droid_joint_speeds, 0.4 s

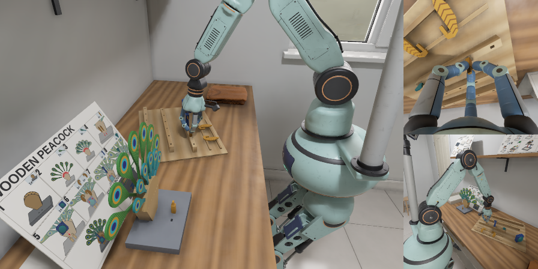R joints 11 29 115 12 24 -71, 448 -75 76, 11 4 -99, 64 77 10, 9, tips 0 -13 147, 10 6 146, -11 7 147. Torso joints 283. Base. Camera 312 805 595, 9 -85 -52, -99 -11 2

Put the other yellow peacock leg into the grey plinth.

[0.00, 0.04, 0.01, 0.03, -0.06, -0.06, 1.00, 0.000, 0.019, -0.003, -0.016, -0.010, -0.007, 0.016, -0.013, -0.006, 0.000, 0.000, 0.000, 0.000]
